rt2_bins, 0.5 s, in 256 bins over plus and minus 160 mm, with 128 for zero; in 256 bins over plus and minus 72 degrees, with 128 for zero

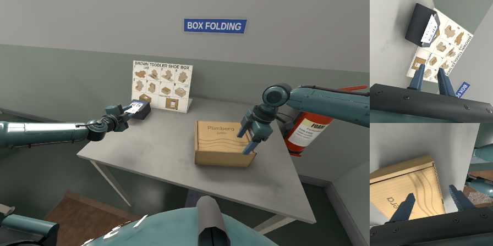R 468 -162 139, -6 18 -98, -100 -6 5, 78. L 588 360 148, 96 -6 -27, 28 18 94, 30. Base. Head 9 41. Camera 113 13 526, 74 11 -66, 15 -99 0

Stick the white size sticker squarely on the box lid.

0 128 128 129 128 128 128 75 154 182 127 146 126 119 187 128 128 128 128 128
